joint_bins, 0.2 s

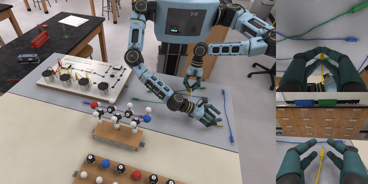R joints 52 10 -81 60 138 -29 -1, 510 169 907, 11 95 -31, 99 -12 0, 24, tips 19 -20 131, 19 20 131, -19 20 131, -19 -20 131. L joints 88 34 -112 137 -125 77 -172, 321 66 922, 27 -6 -96, 20 98 0, 0, tips 19 5 130, 19 -6 131, -19 -9 130, -19 8 130. Torso joints 750. Base. Camera 1048 -186 1585, -71 -4 -70, -8 100 2

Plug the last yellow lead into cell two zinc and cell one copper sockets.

128 128 128 128 128 128 128 55 128 128 128 128 128 128 128 128 128 128 128 128 128 127 128 128 128 128 128 0 128 128 128 128 128 128 128 128 128 128 128 128 128 128 128 128
